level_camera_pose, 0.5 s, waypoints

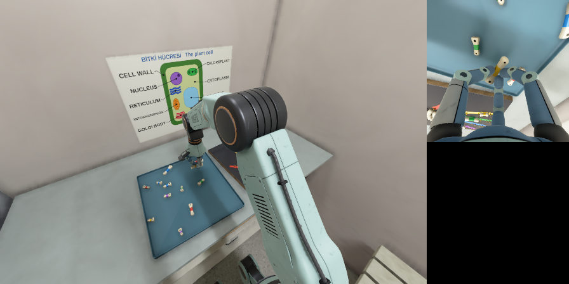R -82 564 508, -2 100 1, -40 -1 91, 9, tips 0 -15 146, 8 7 144, -8 7 144. Base. Camera 646, 0 64 77, 100 0 0
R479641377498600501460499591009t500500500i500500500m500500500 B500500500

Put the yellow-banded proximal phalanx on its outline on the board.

R512641396500600503517498598000t500506497i498496498m501497499
